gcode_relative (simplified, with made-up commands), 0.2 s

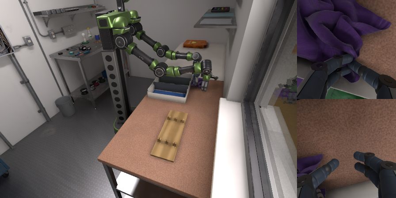R 741 -302 80, 0 0 -100, -43 -90 0, 28, tips 0 -23 145, 12 22 146, -12 22 147. L 684 -157 45, 0 1 -100, 5 -100 -1, 0, tips 0 14 142, 12 3 144, -12 3 143. Base. Camera 465 -1457 768, -14 81 -57, 99 13 -6

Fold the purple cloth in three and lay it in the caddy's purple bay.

T1 G91 G1 X0.0 Y0.0 Z0.0 A0.0 B0.0 C0.0 S27.1
T2 G91 G1 X-0.7 Y-1.3 Z3.9 A-0.3 B-0.1 C0.0 S0.0
